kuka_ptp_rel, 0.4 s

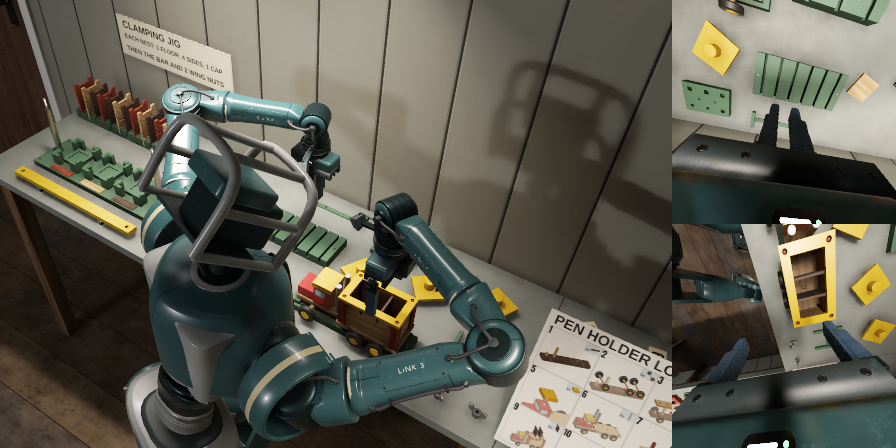R joints 116 33 -87 118 -63 94 -28, 329 -84 1040, 0 0 -100, 91 42 0, 103. L joints 128 63 -119 112 -73 89 -111, 408 300 983, 0 0 -100, -42 91 0, 15. Torso joints 323. Base. Camera -234 -693 1983, 43 59 -68, 83 -55 4

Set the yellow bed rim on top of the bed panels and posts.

R: PTP_REL {A1 -0.03, A2 0.12, A3 -0.01, A4 0.21, A5 -0.03, A6 -0.06, A7 0.07}
R: GRIP(103.5)
